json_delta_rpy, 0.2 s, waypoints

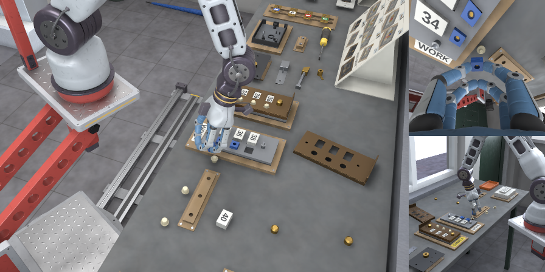R 378 -374 71, -27 14 -95, -43 -90 0, 16, tips 18 -15 147, 18 17 147, -18 7 143, -18 -5 143. Base. Camera -115 -864 830, 49 49 -72, 71 -70 1

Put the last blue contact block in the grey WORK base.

{"arm": {"position": {"x": 42.2, "y": -39.3, "z": 0.4}, "rotation": {"roll": 0.0, "pitch": 0.0, "yaw": 25.4}, "grip": 0.02, "thumb": {"thumb_x": 0.0, "thumb_y": 13.3, "thumb_z": -5.1}, "index": {"index_x": 0.0, "index_y": -17.6, "index_z": -6.8}, "middle": {"middle_x": 0.0, "middle_y": -6.8, "middle_z": -3.1}, "ring": {"ring_x": 0.0, "ring_y": 7.3, "ring_z": -3.4}}, "base": {"forward": -0.4, "left": -0.1, "turn_left": 0.0}}
